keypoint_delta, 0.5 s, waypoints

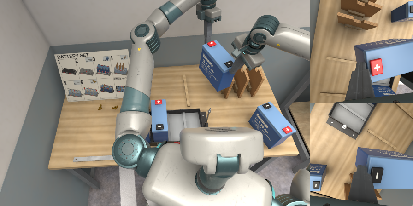R 297 701 613, -9 97 21, -40 -23 89, 0. L 213 697 801, 10 97 -21, 39 -23 -89, 0. Base. Camera 1072, -5 84 55, 100 6 0

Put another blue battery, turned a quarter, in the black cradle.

R495485502491496520491492519 L505486488508494486509497486 B500503459
